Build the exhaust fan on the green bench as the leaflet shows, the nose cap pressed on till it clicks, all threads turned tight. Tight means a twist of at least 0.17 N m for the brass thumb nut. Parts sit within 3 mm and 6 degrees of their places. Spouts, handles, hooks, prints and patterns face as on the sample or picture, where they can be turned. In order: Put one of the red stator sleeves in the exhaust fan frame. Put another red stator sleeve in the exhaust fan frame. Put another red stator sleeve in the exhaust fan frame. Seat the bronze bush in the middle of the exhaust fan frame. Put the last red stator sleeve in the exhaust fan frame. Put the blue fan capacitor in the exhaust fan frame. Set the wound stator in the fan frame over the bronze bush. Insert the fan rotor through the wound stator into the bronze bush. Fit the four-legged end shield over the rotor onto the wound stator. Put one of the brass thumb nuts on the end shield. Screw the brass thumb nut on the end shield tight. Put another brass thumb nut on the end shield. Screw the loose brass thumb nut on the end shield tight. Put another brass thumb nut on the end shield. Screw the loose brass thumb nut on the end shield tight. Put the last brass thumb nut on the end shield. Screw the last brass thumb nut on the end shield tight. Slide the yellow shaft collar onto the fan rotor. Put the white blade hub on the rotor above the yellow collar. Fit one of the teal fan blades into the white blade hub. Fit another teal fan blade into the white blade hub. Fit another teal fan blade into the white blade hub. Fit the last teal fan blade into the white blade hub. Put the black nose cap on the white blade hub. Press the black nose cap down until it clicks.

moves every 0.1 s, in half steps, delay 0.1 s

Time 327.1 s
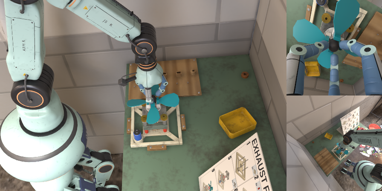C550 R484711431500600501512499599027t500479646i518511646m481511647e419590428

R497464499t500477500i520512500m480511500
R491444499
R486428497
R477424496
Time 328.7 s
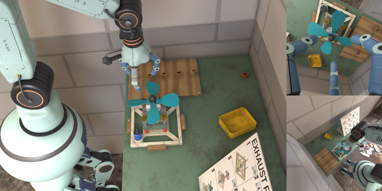C550 R477686430500600501512499599075t500455646i539523646m461522647e398587426

hold
hold
hold
hold
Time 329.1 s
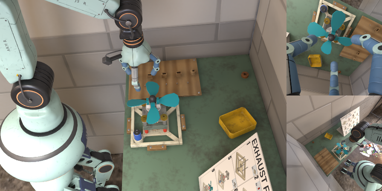C550 R477686430500600501512499599075t500455646i539523646m461522647e398587426

done
